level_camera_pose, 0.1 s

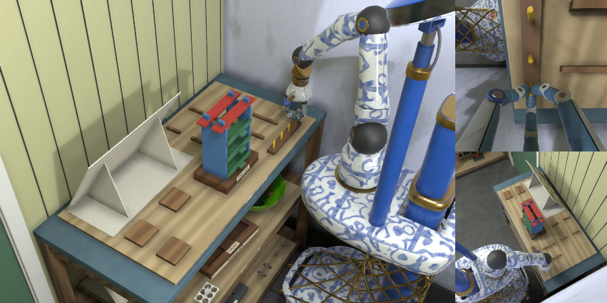R 255 1230 1574, 0 100 0, -45 0 89, 3, tips 0 -10 146, 8 5 146, -8 4 146. Base. Camera 1290, 0 67 75, 100 0 0
R564807643500600500455500589003t500500500i500500500m500500500 B500500500

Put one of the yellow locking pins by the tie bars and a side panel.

R564806643500600500455500589000t500508496i490495494m510494494
